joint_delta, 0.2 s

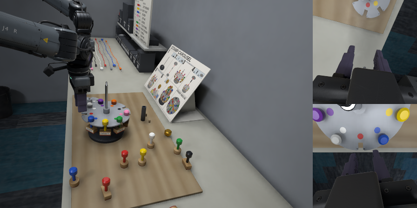R joints -28 29 -30 114 -28 -73 50, 159 -167 146, 0 0 -100, 31 -95 0, 34. L joints -36 30 -20 120 -37 -72 -9, 143 203 169, 0 0 -100, -98 -20 0, 42. Torso joints 696. Base. Camera 246 -852 537, 23 85 -48, 97 -20 11

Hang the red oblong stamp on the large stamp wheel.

R431420703496410520543500 L501502498499502500500500 B500500500
